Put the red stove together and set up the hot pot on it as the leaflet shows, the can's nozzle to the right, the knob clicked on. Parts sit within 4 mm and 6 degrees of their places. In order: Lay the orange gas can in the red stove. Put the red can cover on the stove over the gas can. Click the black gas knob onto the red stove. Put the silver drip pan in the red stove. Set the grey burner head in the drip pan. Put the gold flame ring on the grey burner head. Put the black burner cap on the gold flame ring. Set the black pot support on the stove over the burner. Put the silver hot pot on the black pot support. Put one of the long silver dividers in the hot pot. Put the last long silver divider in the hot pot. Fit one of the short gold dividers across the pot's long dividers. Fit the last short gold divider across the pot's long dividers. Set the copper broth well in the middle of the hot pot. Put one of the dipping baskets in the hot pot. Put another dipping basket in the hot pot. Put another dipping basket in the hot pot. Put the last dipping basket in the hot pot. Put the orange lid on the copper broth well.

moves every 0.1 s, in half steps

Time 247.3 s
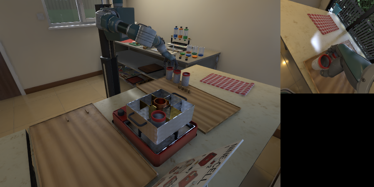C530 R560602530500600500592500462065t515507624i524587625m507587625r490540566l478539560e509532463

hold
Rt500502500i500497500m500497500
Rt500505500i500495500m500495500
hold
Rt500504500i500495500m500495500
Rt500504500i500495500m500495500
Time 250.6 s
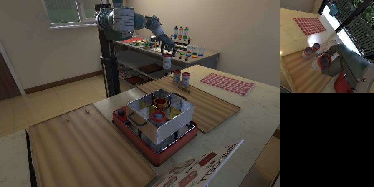C530 R547568499500600501593500462046t515515624i524577625m507576625r490542556l478542551e480510437

R460486404e380494454
R460486404e377494464
R458486405498500501500
R458486405
R460486404
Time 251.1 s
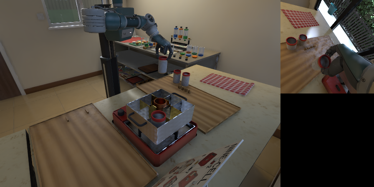C530 R536564472500600500593500462046t515515624i524577625m507576625r490542556l478542551e449509429

R460486404
R458486403
R458486405
R458486403
R460486404
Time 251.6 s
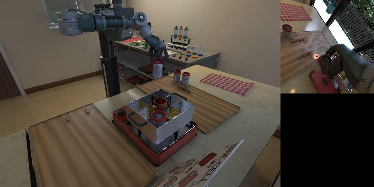C530 R525561446500600500593500462046t515515624i524577625m507576625r490542556l478542551e422512431

R460486404
R458488405499500502500
R458488405
R458486405
R458486403
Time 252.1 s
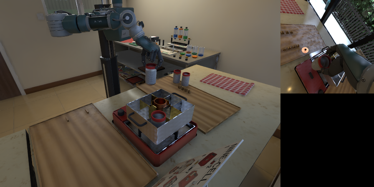C530 R514557419500600500593500462046t515515624i524577625m507576625r490542556l478542551e409513436

R458486403
R460486406
R460486406
R460488406
R460496412e511494497
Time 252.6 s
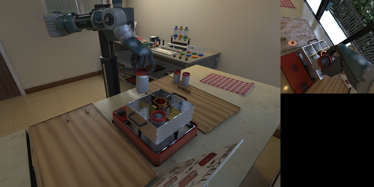C530 R504554392500600500593500462046t515515624i524577625m507576625r490542556l478542551e407514437

R470510436e511496497
R482520462e509500498
R492518485e507502498
Re504500499
hold
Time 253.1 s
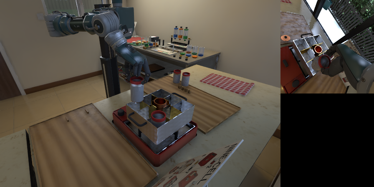C530 R499558382500600500593500462046t515515624i524577625m507576625r490542556l478542551e408513436

hold
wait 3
R498496506
hold
hold
hold
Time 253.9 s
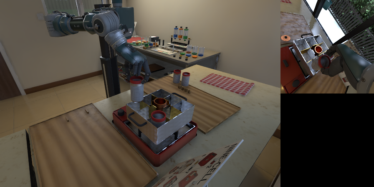C530 R499557382500600500593500462046t515515624i524577625m507576625r490542556l478542551e408513436

R502520499
R503544497
R502560499
R499564502
R499564504
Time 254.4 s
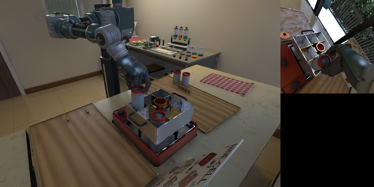C530 R500569381500600500593500462046t515515624i524577625m507576625r490542556l478542551e409514436

R499564504500500500500
R499558504
R499546504
R499524504
hold
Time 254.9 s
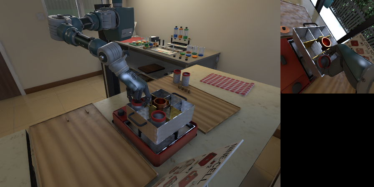C530 R500583381500600500593500462046t515515624i524577625m507576625r490542556l478542551e411516435

hold
Rt503526495r500501499
R499498504
R501502504
R500506506t502520497i498489498m500491498
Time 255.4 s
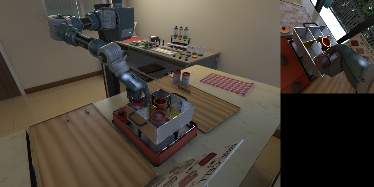C530 R500583381500600500593500462046t516515624i524577625m507575625r490543556l478542551e411516435

Rt500507499i499496499m500497499
Rt499500500i500501500m500501500
Rt500499500i501502500m500502500
Rt500499500i500502500m500502500
Rt500499500i500503500m500503500
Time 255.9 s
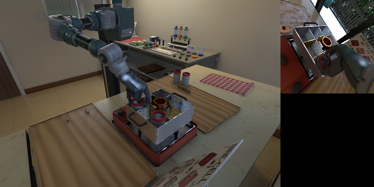C530 R500584381500600500593500462051t515512625i524579625m507577625r490543556l478542551e411516435

Rt500495500i500505500m500506500r500499502l500499501
Rt500492500i500509500m500510500l500499504
Rt500494500i500507500r500498506l500499503
Rt500497500r500499504l501499506
R499492504l501499504
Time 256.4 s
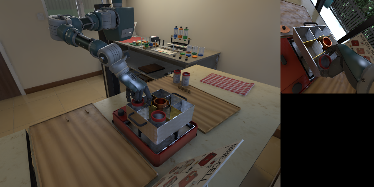C530 R500584381500600500593500462067t515505625i524587625m507588625r490541561l478540555e411516435

R499470504r500499503l501499504
R504446507t500501500r500499503
R522450533500498500500r500499503
R542468559r500500502l500500501
R559490581500496500500
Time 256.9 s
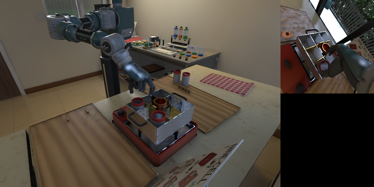C530 R504575387500600500593500463067t515506625i524587625m507588625r490539565l479539559e410515435

R564504590500496500500r500501501
R565512593500496500500
R565512593500496500500
R565512593500496500500r500500501
R565512593500496500500
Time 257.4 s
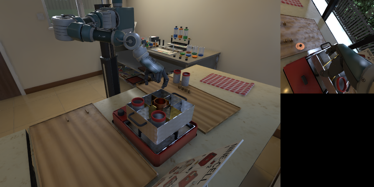C530 R522577411500600500594500466067t515506625i524587625m507588625r490540566l478539560e418517432

R565512593501496498500
R565512593501496498500
R565514595500496500500e573478485
R565514593500496500500e578474488
R566510591498496499500e581488493
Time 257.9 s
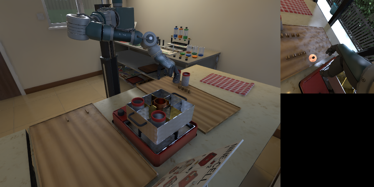C530 R540581435500600500595500470067t515506625i524588625m507588625r490540566l478539560e436515429

R563514594500496500500m500499500
R564512592500496500500
R564514592500496500500
R566512591501496498500e593514516
R565512593501496498500e594514522
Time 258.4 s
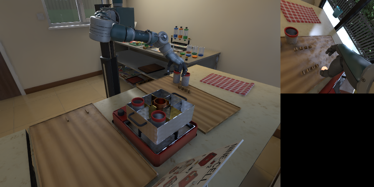C530 R557585460500600500596500473067t515506625i524588625m507587625r490540566l478539560e460518431

R564512592500496500500e596514529
R564516592500496500500e594516534
R564516590501496498500e589518539
R564516590501496498500e589522547
R562520590498496499500e585522553
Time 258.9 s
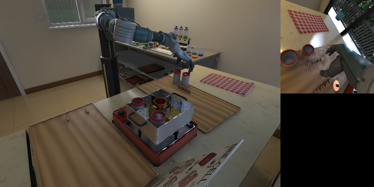C530 R575589484500600500597500477067t515506625i524588625m507587625r490540566l478539560e485522440

R559524587498496499500e576524554
R546528567e557524547
R529528545501498498500e535522532
R513518522
hold
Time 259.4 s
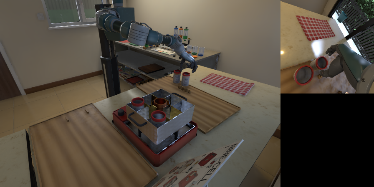C530 R586596499500600500598500479067t515506625i524588625m507587625r490540566l478539560e499528451

R499500502
hold
hold
hold
R497512503
R497526503
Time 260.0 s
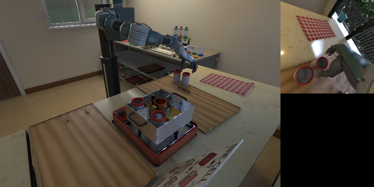C530 R585597499500600500598500479067t515506625i524588625m507587625r490540566l478539560e499528451

R497530503
R499524504
R499516504
hold
hold
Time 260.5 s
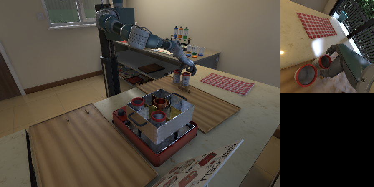C530 R585602499500600500598500479067t515506625i524588625m507587625r490540566l478539560e499532452

Rt500502500i500497500m500497500
Rt500504500i500495500m500495500
Rt500504500i500495500m500495500
Rt500504500i500495500m500495500
Rt500504500i500495500m500495500
Rt500504500i500495500m500495500
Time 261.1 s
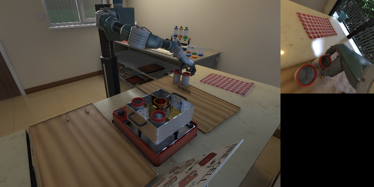C530 R585602499500600500598500479053t515511625i524580625m507579625r490540566l478539560e499532452

Rt500504500i500495500m500495500
Rt500504500i500495500m500495500
Rt500499500i499500500m500498500
Rt500509499i499497500m500497499r500500499l500500499
Rt501519497i499493499m500493498r500500497l501500497
Rt502527495i499488498m499489497
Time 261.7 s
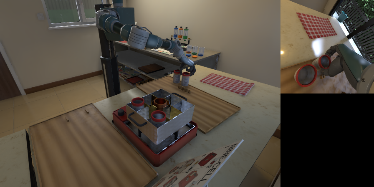C530 R585602499500600500598500479048t515514624i523577625m507576625r490540565l478539559e499532452

Rt502524496r500500497
Rt502525495i499485497m499486496r500500497l501500497
hold
Rr500500497
Rt502526495m500488497r500500497l500500498
R499496502
